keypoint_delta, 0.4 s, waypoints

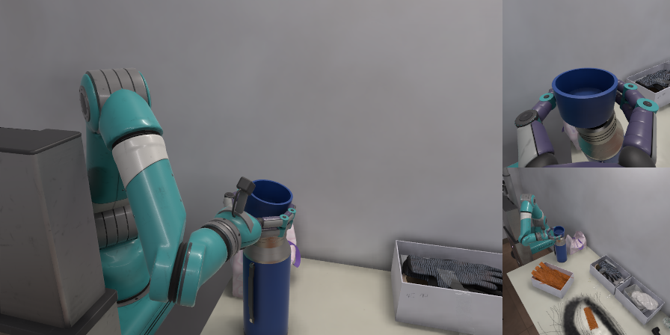R 26 291 605, 51 0 86, 84 23 -50, 71, tips 0 -44 122, 10 41 123, -10 41 123. Camera 566, 0 35 94, 100 0 0

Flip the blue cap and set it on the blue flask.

R500476500538458477462540523t500522498i500484499m500484499
